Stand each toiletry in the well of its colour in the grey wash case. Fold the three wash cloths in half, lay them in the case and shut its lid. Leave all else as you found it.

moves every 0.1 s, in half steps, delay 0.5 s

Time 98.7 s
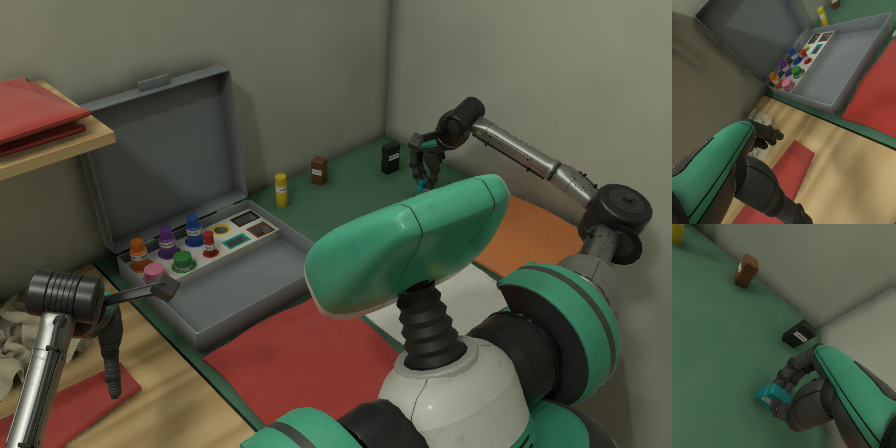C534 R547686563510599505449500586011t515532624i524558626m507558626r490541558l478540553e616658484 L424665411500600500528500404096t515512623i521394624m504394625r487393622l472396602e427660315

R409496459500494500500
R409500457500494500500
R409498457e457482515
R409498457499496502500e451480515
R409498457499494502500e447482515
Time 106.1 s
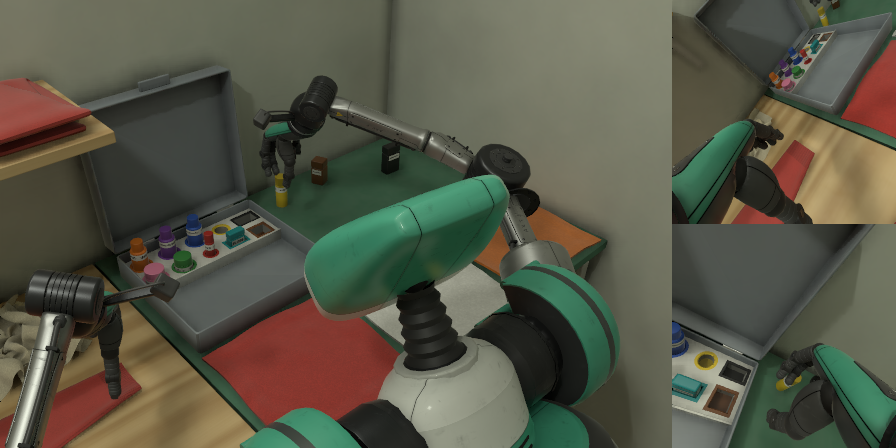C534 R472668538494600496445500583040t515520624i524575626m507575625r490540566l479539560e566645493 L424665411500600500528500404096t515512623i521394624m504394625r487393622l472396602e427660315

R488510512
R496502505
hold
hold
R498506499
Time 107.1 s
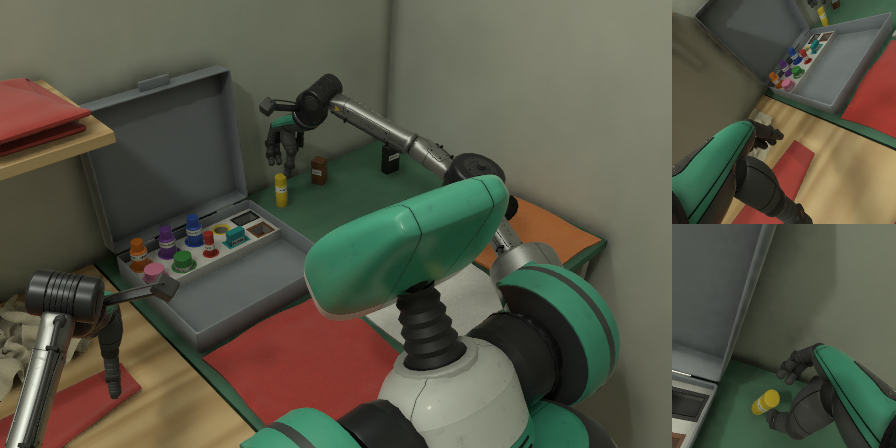C534 R470674557488599494451500587040t515519624i524575626m507575625r490540566l479539560e556649492 L424665411500600500528500404096t515512623i521394624m504394625r487393622l472396602e427660315

R500510500
R500502500
hold
hold
Rt500503500i500496500m500498500
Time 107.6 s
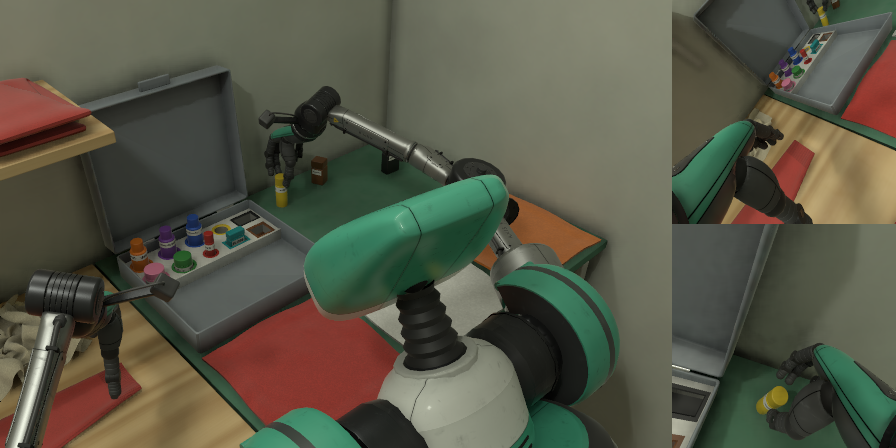C534 R469681557488599494451500587040t515519624i524575626m507575625r490540566l479539560e557651493 L424665411500600500528500404096t515512623i521394624m504394625r487393622l472396602e427660315

Rt500506500i500494500m500495500
Ri500494500
Rt500505500i500494500m500495500
Rt500504500i500494500m500495500
Rt500504500i500494500
Rt500504500i500494500m500495500
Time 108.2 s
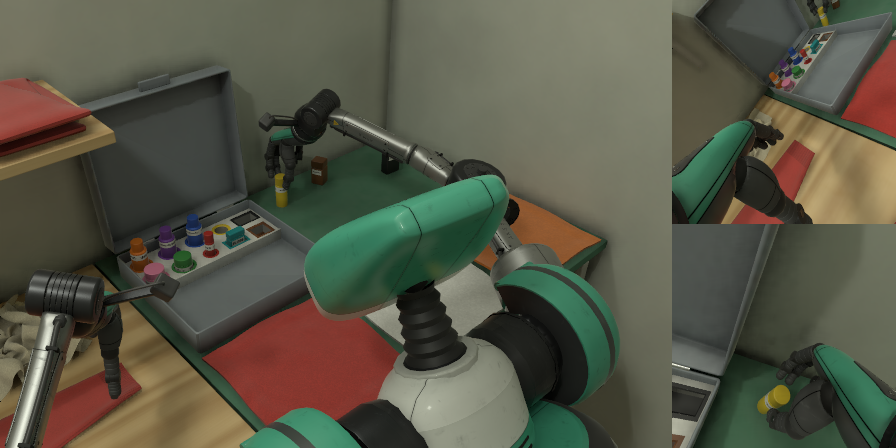C534 R469682557488599494451500587037t515521624i524572626m507574625r490540566l479539560e557652493 L424665411500600500528500404096t515512623i521394624m504394625r487393622l472396602e427660315

Rt500505500i500494500m500495500
Rt500500499i499499499m500495500
Rt500500499i499500499m500498500
Rt501508498i499495498l500500499
Rt501514497i499492498m499497498r500500497l500500497
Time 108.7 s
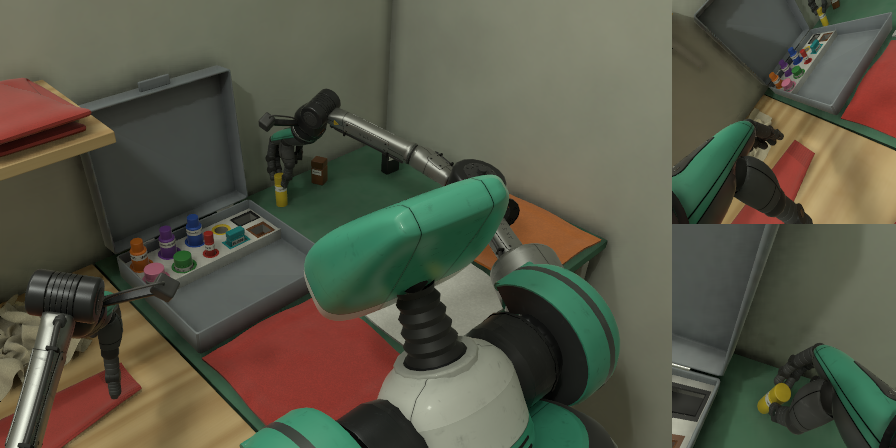C534 R469681557488599494451500587022t515528625i524563626m507566625r490540566l479539560e557652493 L424665411500600500528500404096t515512623i521394624m504394625r487393622l472396602e427660315

hold
Rr500500497l501500497
Rr500500497l501501497
Ri499492498m500496498
Rr500500497l500500498
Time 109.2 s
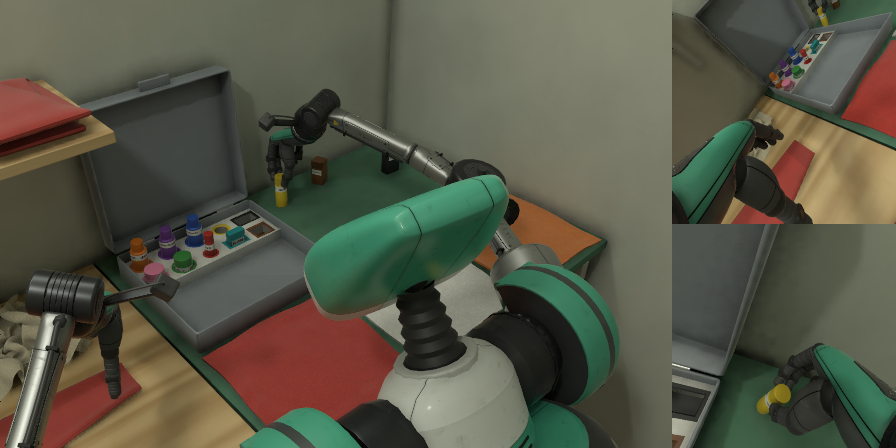C534 R469682557488599494451500587019t515528624i524561625m507562625r490540566l479539559e557652493 L424665411500600500528500404096t515512623i521394624m504394625r487393622l472396602e427660315

Rt501512497r500500497l500500498
R500490500t502513497l500500498
R501476498m500495499r499501498l500501498
R502454496
R505440489500498500500i498492497m500495498r500501499l500501499
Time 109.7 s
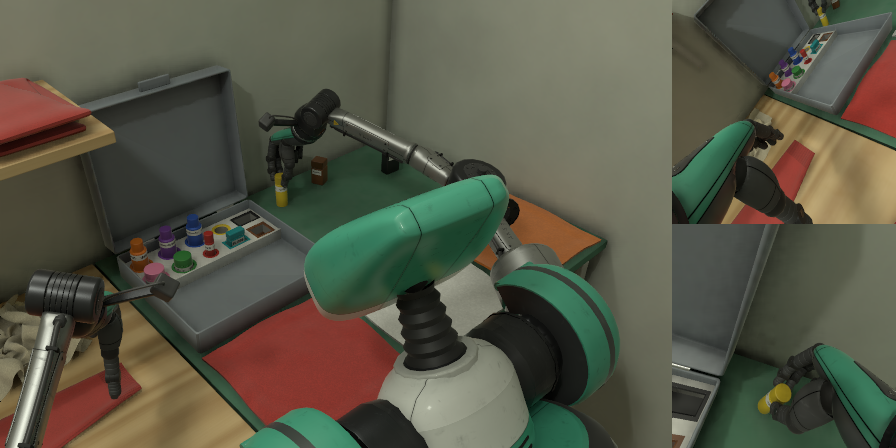C534 R469682557488599494451500587017t514529624i524561626m506562625r491540561l479540555e557652493 L424665411500600500528500404096t515512623i521394624m504394625r487393622l472396602e427660315

R518438466501494498500t502514496r500501499l500501499e529472500
R528450440501492498500e560476508
R521468422501490498500t502515496i498491498m500495498r500501499
R501482414501488498500m500494498r500501499
R471490416501488498500t502515496
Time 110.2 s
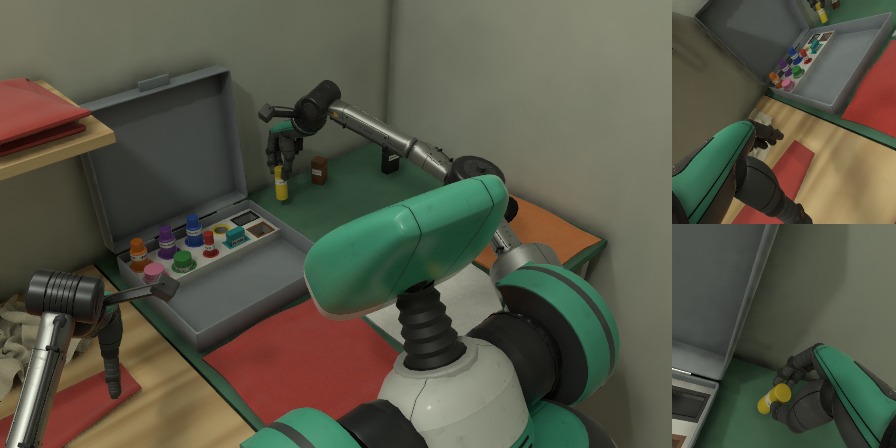C534 R469675557488599494451500587017t515529624i525561626m506562625r490541558l479541552e556650492 L424665411500600500528500404096t515512623i521394624m504394625r487393622l472396602e427660315

R445496424499488497500r499501499
R428502433499488497500
R421504443499488497500
R416506458501488498500
R414508471500490500500
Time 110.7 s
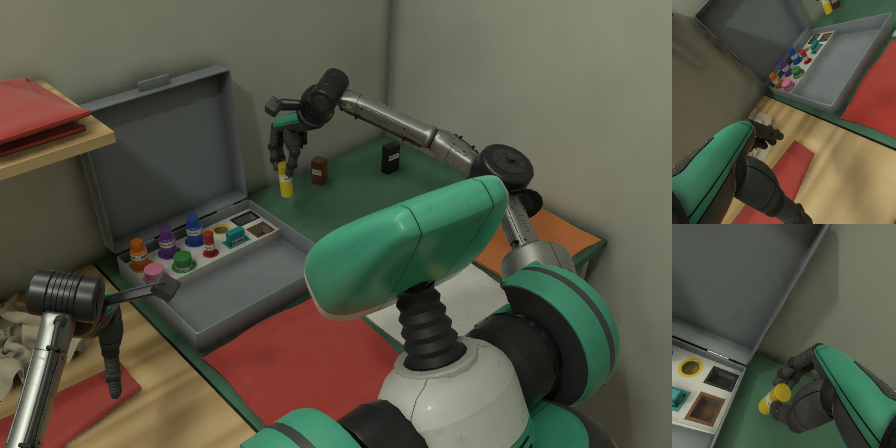C534 R472666540490599495444499583017t515529624i524561626m506562625r490542556l478542551e567645493 L424665411500600500528500404096t515512623i521394624m504394625r487393622l472396602e427660315

R424518482501494507500
R441526490501496512500
R468528498
R488522501503500504500
R499512502
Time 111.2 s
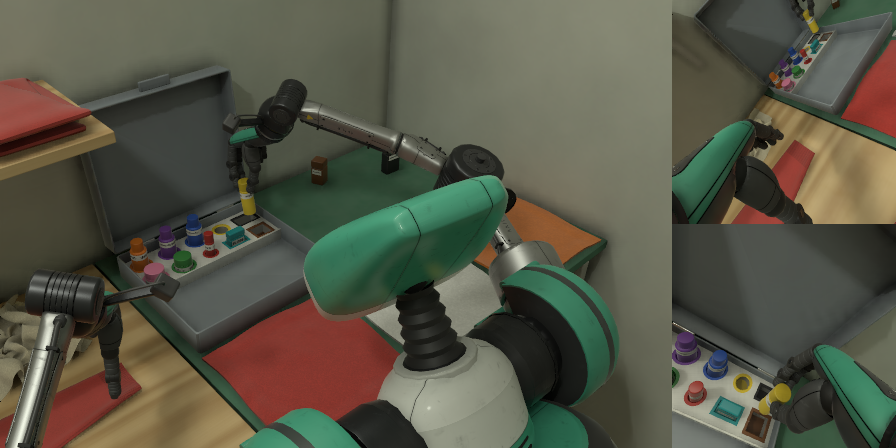C534 R453667526493600494435500576017t515529624i524561626m506562625r490543556l478542551e554644490 L424665411500600500528500404096t515512623i521394624m504394625r487393622l472396602e427660315

R500504500
hold
hold
R500502500498500504500
R500504500497500507500
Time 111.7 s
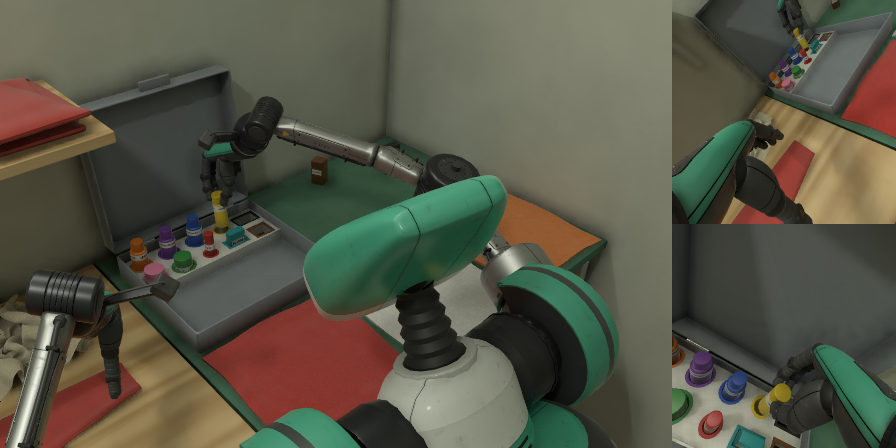C534 R442673524488599494433496575017t515529624i524561626m506562625r490543556l478542551e544646488 L424665411500600500528500404096t515512623i521394624m504394625r487393622l472396602e427660315

R502506501
hold
R499504497
R499506497
R500512500
R502514501
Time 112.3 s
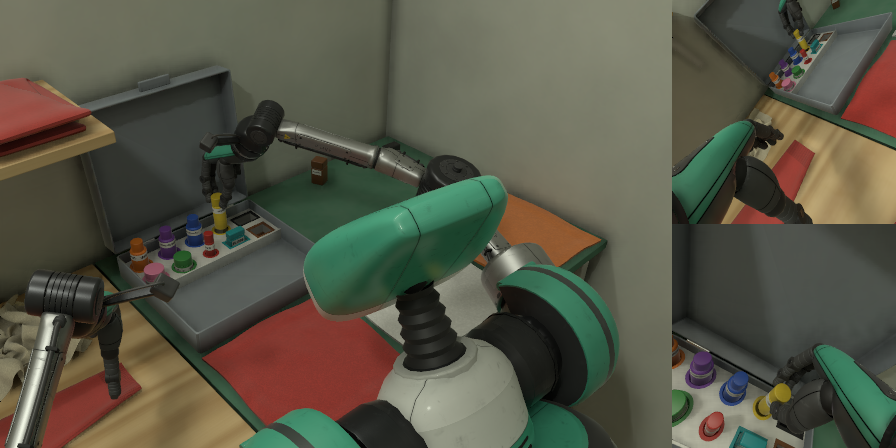C534 R442674524486599493434495575017t515529624i524561626m506562625r490543556l478542551e546648488 L424665411500600500528500404096t515512623i521394624m504394625r487393622l472396602e427660315

R502516501
R502514501
R501512498
R501510498
R500508500
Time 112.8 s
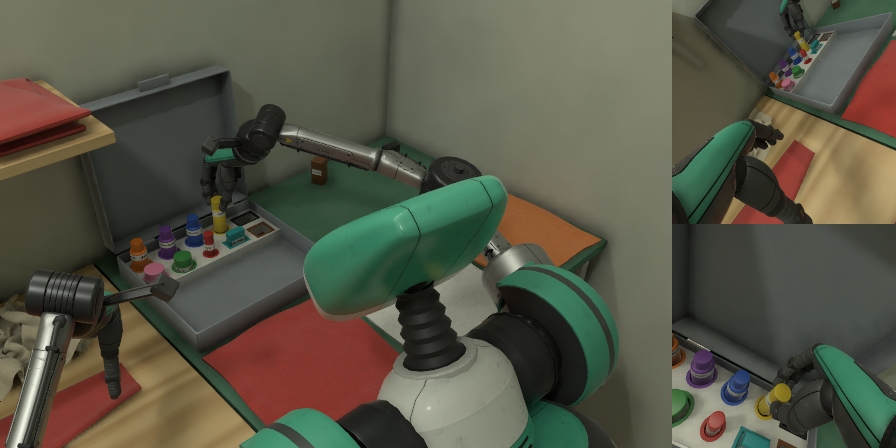C534 R441676524485599493434495575017t515529624i524561626m506562625r490543556l478542551e546649489 L424665411500600500528500404096t515512623i521394624m504394625r487393622l472396602e427660315

Ri498490497
R500502500
hold
hold
hold
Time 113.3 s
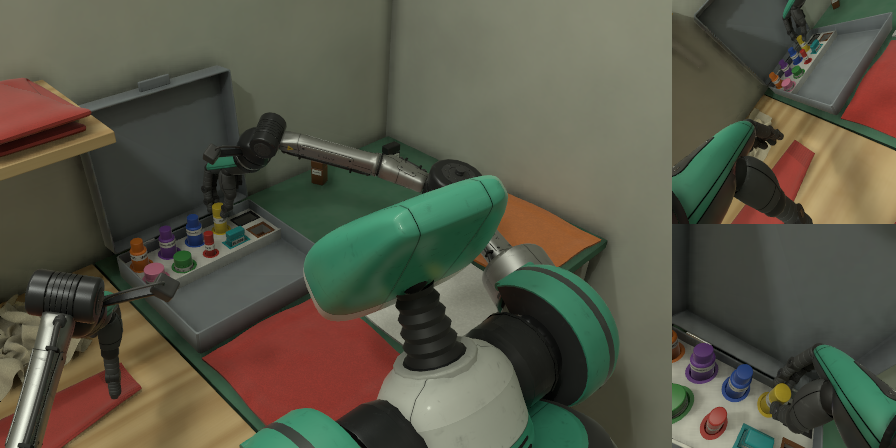C534 R442680524485599493434495575017t515529624i524561626m506562625r490543556l478542551e547650490 L424665411500600500528500404096t515512623i521394624m504394625r487393622l472396602e427660315

Rt501508498i499495498m500497499
Rt500501500i500499500m500499500
Rt500499500i500501500m500501500
Rt500499500i500502500m500502500
Rt500498500i500502500m500503500
Rt500498500i500503500m500503500
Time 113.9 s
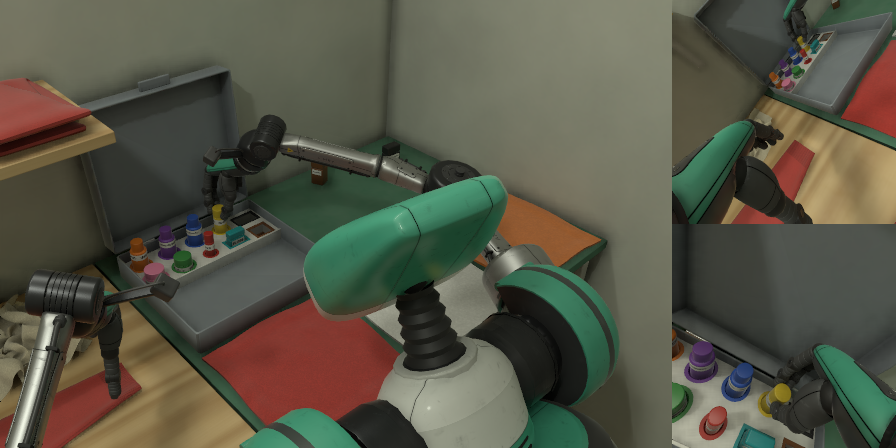C534 R442680524485599493434495575017t514529624i524561626m506562625r490543556l478542551e547651490 L424665411500600500528500404096t515512623i521394624m504394625r487393622l472396602e427660315

Rt501493500i499511499m500508500r500500503l500499503
Rt501495500i499509499m500506500r500499504
Rr500498507l501498506
Ri500501500
Rr500500504l500500503
Rr500500502l500500502
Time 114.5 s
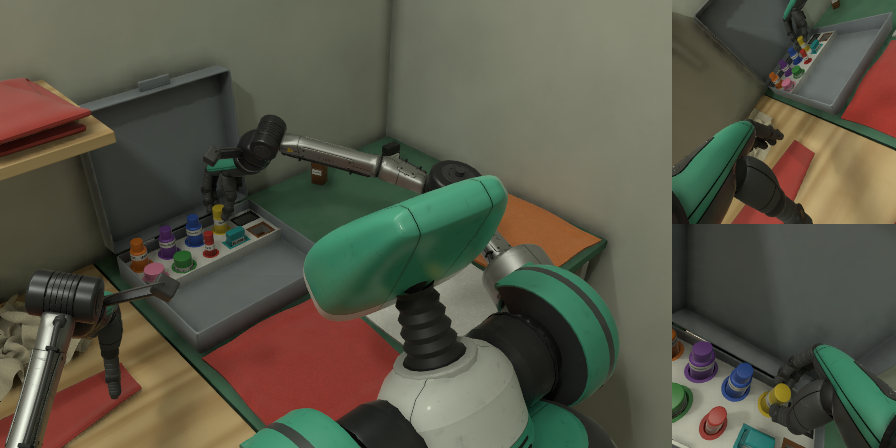C534 R442680524485599493434495575023t514526625i524564627m506566625r490543556l478542551e547651490 L424665411500600500528500404096t515512623i521394624m504394625r487393622l472396602e427660315

Rr500500502l500500502
hold
Rr500500501
hold
Rr500499501
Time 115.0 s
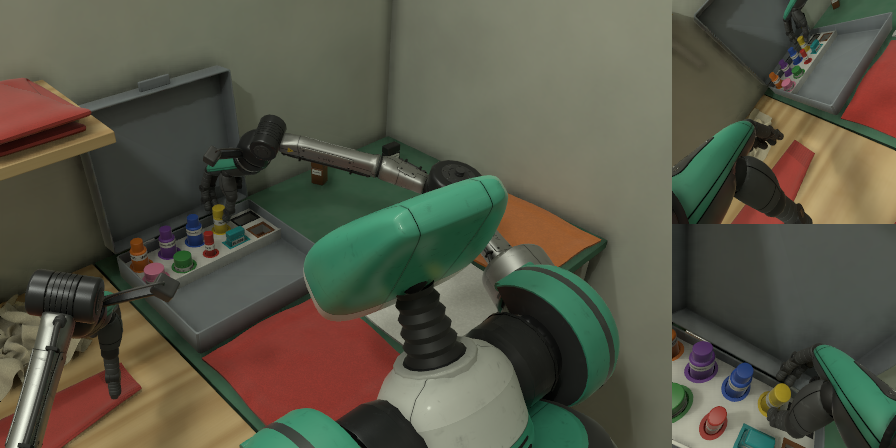C534 R442680524485599493434495575035t515521625i524572626m506571625r490541564l478540557e547651490 L424665411500600500528500404096t515512623i521394624m504394625r487393622l472396602e427660315

R503494499t500496500i500504500m500505500
R503484499
R506466496
R511448494
R533442496499504497500
R562452496498510495500
R580468504496516494500
R581480516495520496500
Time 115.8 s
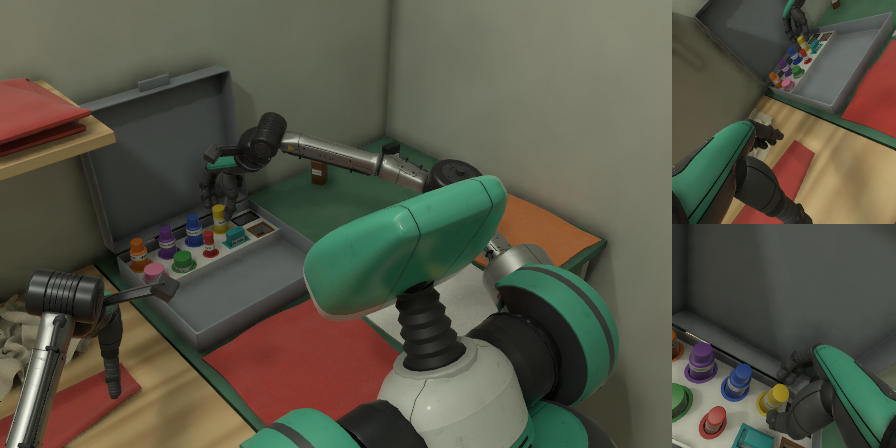C534 R442679524485599493434495575042t515518625i524576626m506576625r490540566l478539559e547650490 L424665411500600500528500404096t515512623i521394624m504394625r487393622l472396602e427660315

R572488530494524499500
R563494541494528504500
R558496550495532506500e541496506
R558498556497534507500
R559498559497534507500
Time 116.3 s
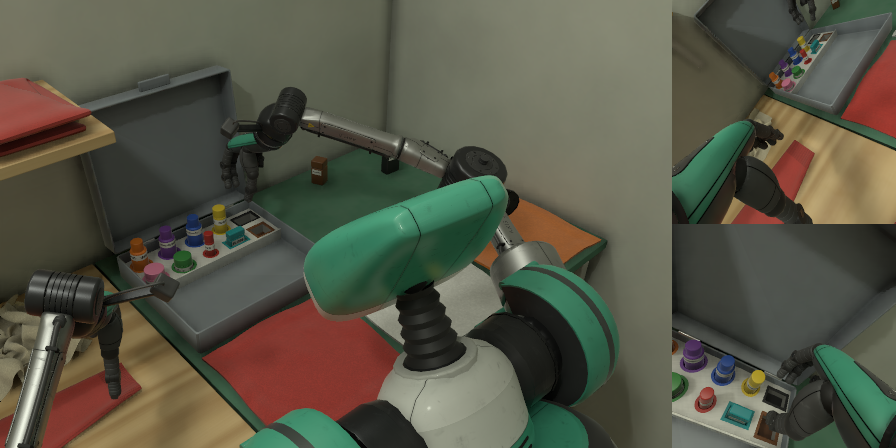C534 R455667524487599493440498580044t515517625i524576626m506576625r490540566l478539559e555645491 L424665411500600500528500404096t515512623i521394624m504394625r487393622l472396602e427660315

R558504560497532507500
R553504562497532507500
R548504562497534507500
R542504562499534506500
R535504563501534507500
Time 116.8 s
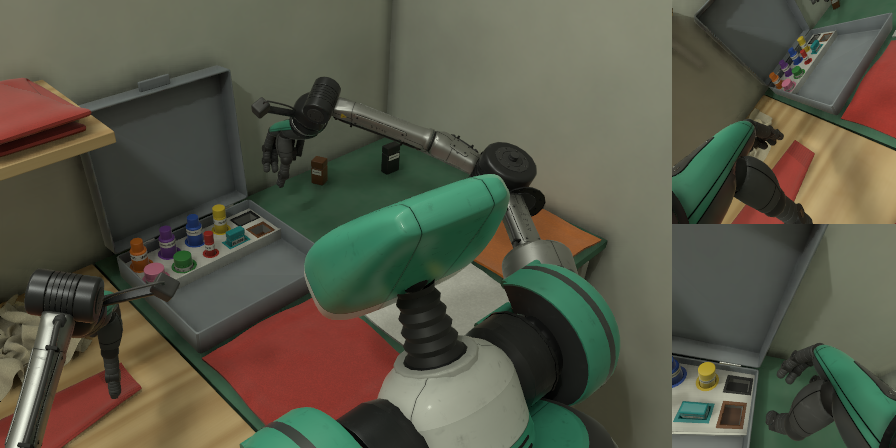C534 R471666535480598493464499593044t515517625i524576626m506576625r490540566l478539559e568644493 L424665411500600500528500404096t515512623i521394624m504394625r487393622l472396602e427660315

R528506564501534507500
R523508564502534505500
R519508564502532505500
R517508568502532505500
R514510564502534505500
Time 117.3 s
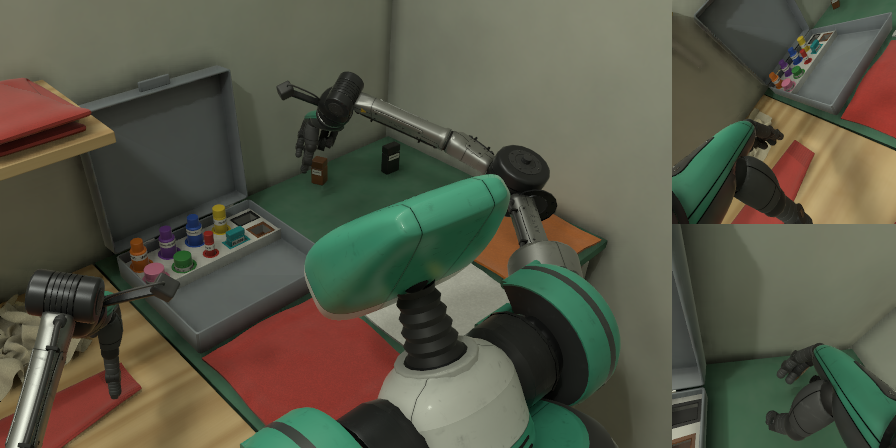C534 R483667552472596498493500600044t515517625i524576626m506576625r490540566l478539559e574646494 L424665411500600500528500404096t515512623i521394624m504394625r487393622l472396602e427660315

R512512554504534506500
R507518545504530506500
R505528540503520504500
R503534530
R500530518500502500500
